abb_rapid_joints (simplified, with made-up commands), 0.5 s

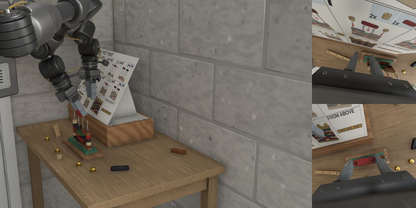R joints 104 -11 -127 109 -71 -17 54, 491 -64 160, 43 -20 -88, -42 -91 0, 64. L joints 98 -15 -132 45 -61 35 -48, 633 4 182, 0 0 -100, -42 -91 0, 34. Torso joints 774. Camera -582 -1118 589, 81 53 -26, 54 -84 -1
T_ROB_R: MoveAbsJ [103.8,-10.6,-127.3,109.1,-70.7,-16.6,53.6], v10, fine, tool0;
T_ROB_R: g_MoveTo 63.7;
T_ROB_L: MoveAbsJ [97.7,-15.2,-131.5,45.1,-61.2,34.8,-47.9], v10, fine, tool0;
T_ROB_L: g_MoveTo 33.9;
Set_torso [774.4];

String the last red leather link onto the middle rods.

T_ROB_R: MoveAbsJ [102.6,-10.9,-128.0,108.3,-70.5,-17.5,53.5], v20, fine, tool0;
T_ROB_R: g_MoveTo 52.6;
